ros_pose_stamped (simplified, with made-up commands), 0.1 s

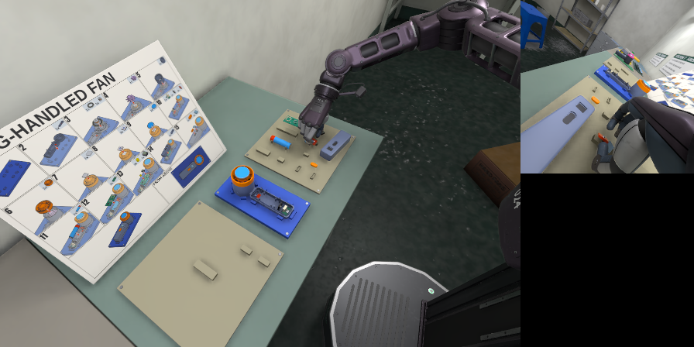R 481 -210 13, -2 13 -99, 21 97 12, 12, tips 15 22 90, 14 57 92, 6 37 62, -9 35 54, -18 34 49. Base. Camera 383 332 561, 27 -55 -79, -91 -42 -2
pose: {position: {x: 0.4808, y: -0.2102, z: 0.0126}, orientation: {x: -0.104, y: -0.992, z: -0.063, w: 0.016}}
gripper: {position: 0.0117}
thumb: {thumb_x: 0.0146, thumb_y: 0.0225, thumb_z: 0.0901}
index: {index_x: 0.0143, index_y: 0.0567, index_z: 0.0919}
middle: {middle_x: 0.0057, middle_y: 0.0368, middle_z: 0.0617}
ring: {ring_x: -0.0086, ring_y: 0.0351, ring_z: 0.0542}
little: {little_x: -0.0181, little_y: 0.0339, little_z: 0.0489}
base: {forward: 0.0000, left: 0.0000, turn_left: 0.000}

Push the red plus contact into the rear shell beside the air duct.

pose: {position: {x: 0.4822, y: -0.2107, z: 0.0133}, orientation: {x: -0.114, y: -0.987, z: -0.050, w: 0.104}}
gripper: {position: 0.0114}
thumb: {thumb_x: 0.0146, thumb_y: 0.0224, thumb_z: 0.0901}
index: {index_x: 0.0141, index_y: 0.0559, index_z: 0.0919}
middle: {middle_x: 0.0057, middle_y: 0.0369, middle_z: 0.0618}
ring: {ring_x: -0.0086, ring_y: 0.0341, ring_z: 0.0550}
little: {little_x: -0.0182, little_y: 0.0329, little_z: 0.0498}
